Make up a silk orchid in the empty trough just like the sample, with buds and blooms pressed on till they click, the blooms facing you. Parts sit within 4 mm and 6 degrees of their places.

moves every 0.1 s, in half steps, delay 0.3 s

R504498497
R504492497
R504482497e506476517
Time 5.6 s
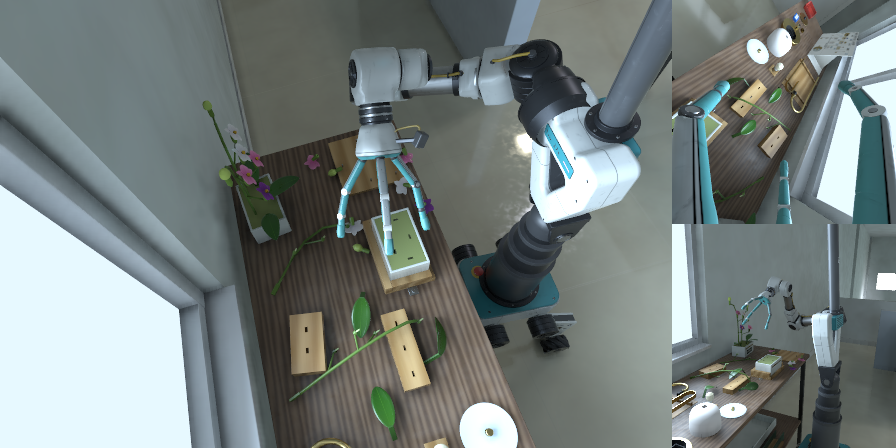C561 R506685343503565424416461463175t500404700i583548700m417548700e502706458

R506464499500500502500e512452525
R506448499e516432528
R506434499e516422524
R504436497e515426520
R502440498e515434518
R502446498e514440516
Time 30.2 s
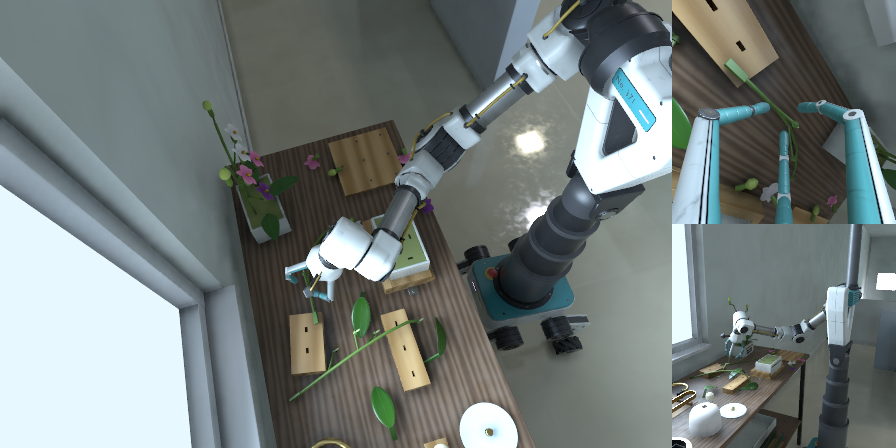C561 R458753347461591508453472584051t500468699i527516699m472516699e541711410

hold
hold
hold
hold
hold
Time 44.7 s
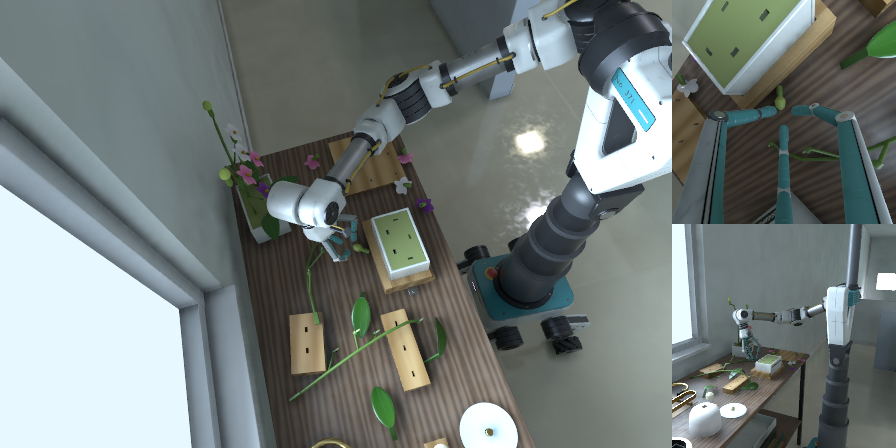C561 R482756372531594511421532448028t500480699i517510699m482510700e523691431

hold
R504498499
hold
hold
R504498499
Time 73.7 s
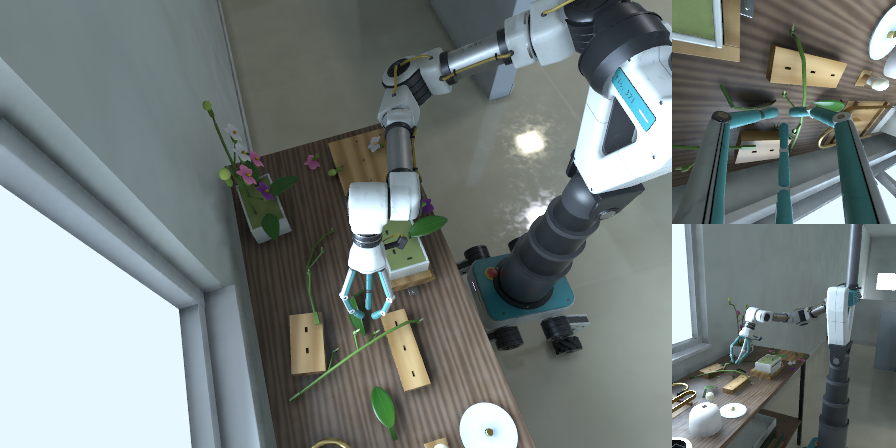C561 R495744324496589454493454412019t500484699i514508699m486508699e525692444

R504510501516462540500
R506514501526446555500
R506516501530442558500
R504518501534440558500
R504516501538440555500
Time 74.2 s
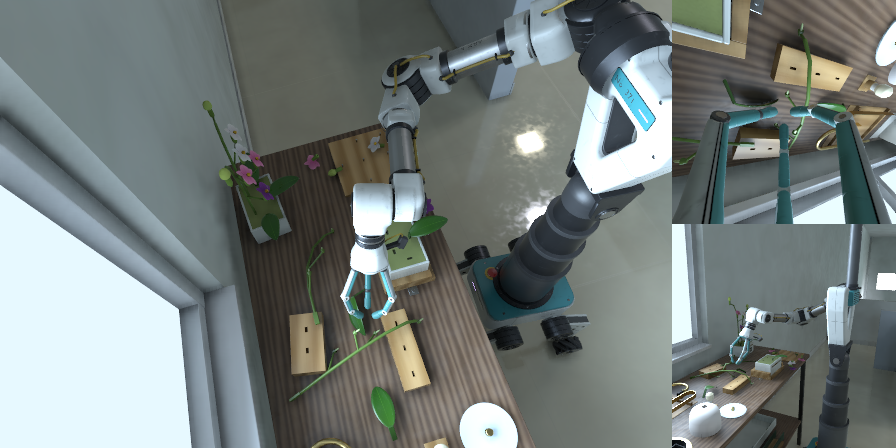C561 R495745324491590456505457410024t500481699i516509699m484509699e525691444

R504516501542440553500
R504516501543444548500
R502516502540450543500
R504514501535458535500
R504510501528468526500
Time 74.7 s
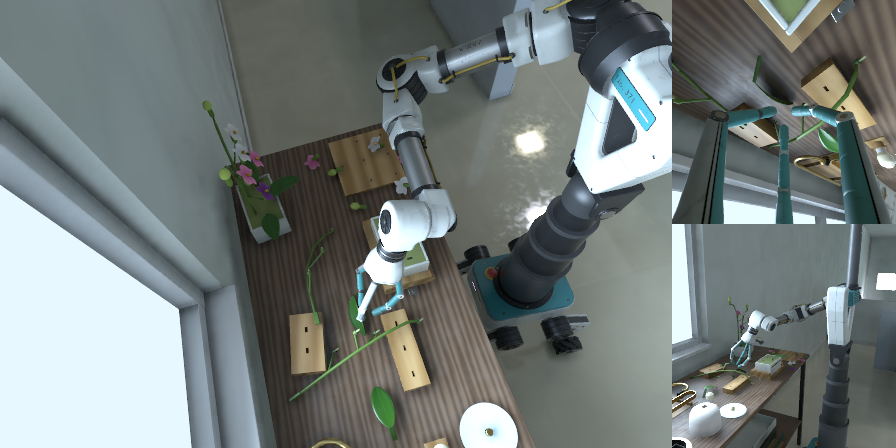C561 R494749326470591471556492417026t500481699i517510699m483510699e521686438

R502506500521478517500
R502502500512488510500
hold
hold
R502498498
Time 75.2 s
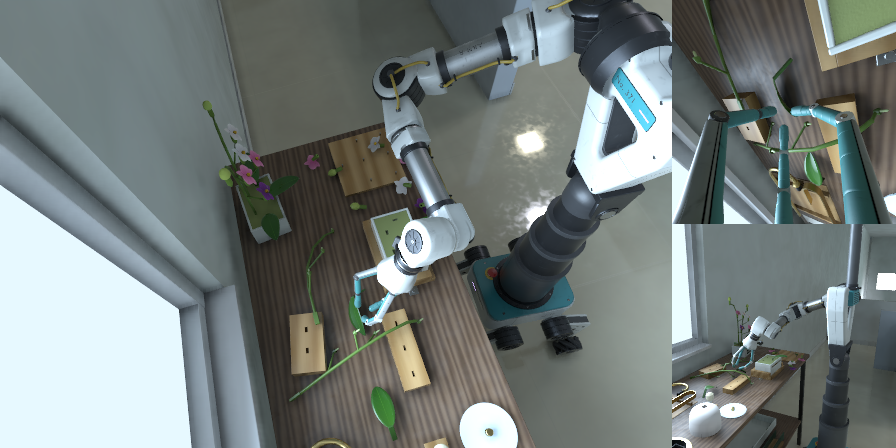C561 R493752327454587482575527440026t500481699i517510699m483510699e519680431

hold
hold
hold
hold
hold
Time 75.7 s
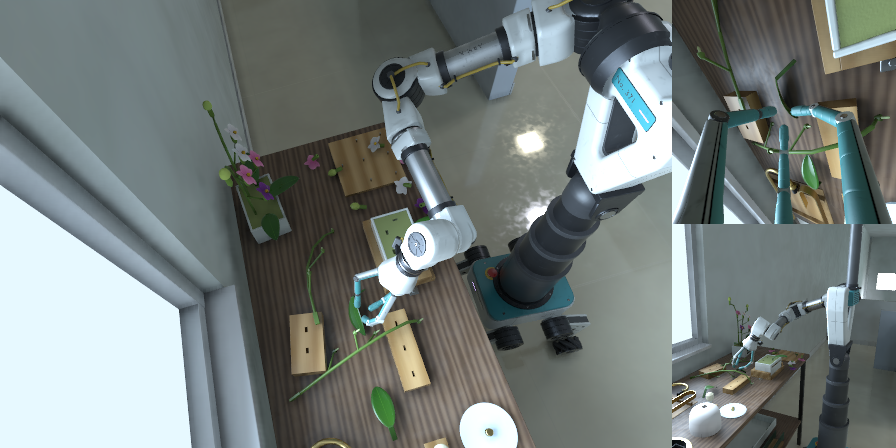C561 R493752327453587482576529442026t500481699i517510699m483510699e519680430

hold
hold
R493514497502498498500
R487528494503498495500
R482536490503498493500
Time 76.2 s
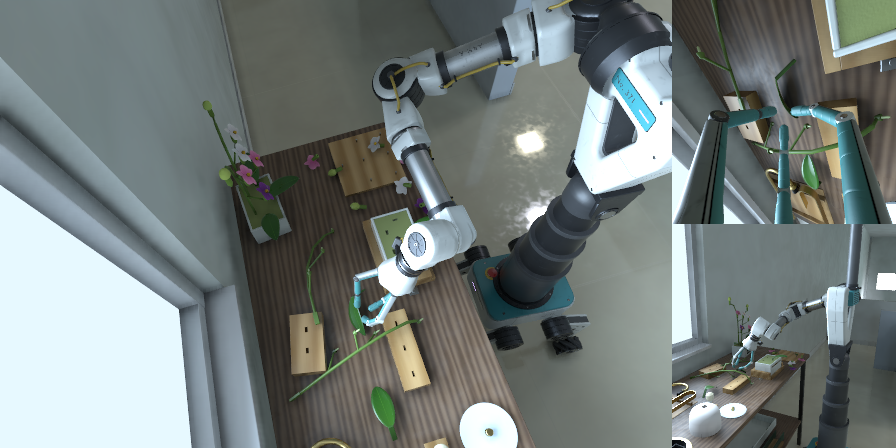C561 R493752327453587482576529442026t500481699i517510699m483510699e519680430

R482536490
R484532490
R487528494e501504494
R489520493500498500500e501502496
R493514495e500500498
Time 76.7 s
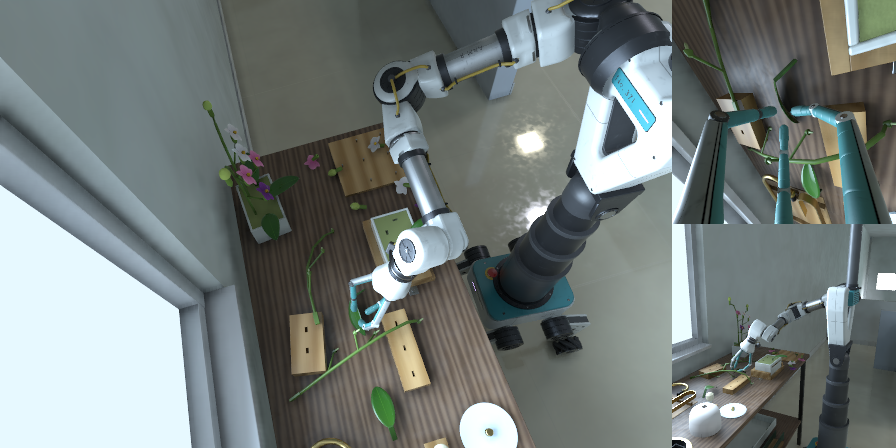C561 R490758326456588483577527443026t500481699i517510699m483510699e519682429

hold
hold
hold
Rt500503500i498499500m502499500
Rt500505500i497498500m504498500
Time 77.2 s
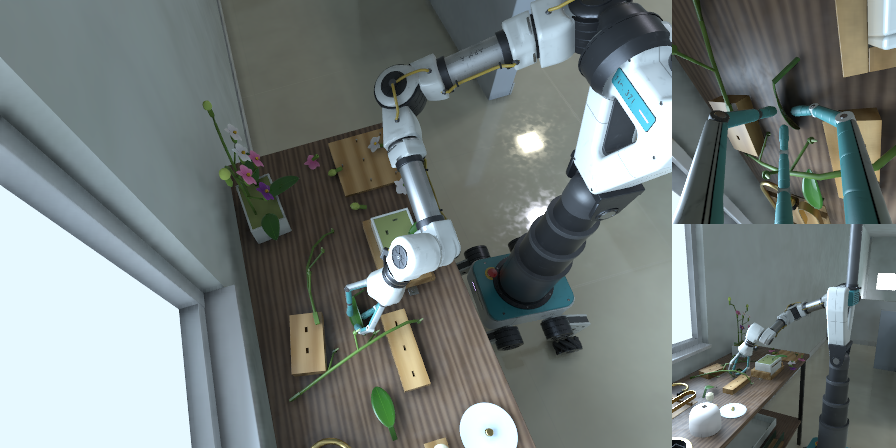C561 R488762325457588483578527443026t500481699i517510699m483510699e520683428

Ri497498500
Rt500505500i497498500m504498500
Rt500505500i497498500m504498500
Rt500505500i496498500m503498500
Rt500499500i501500500m503498500
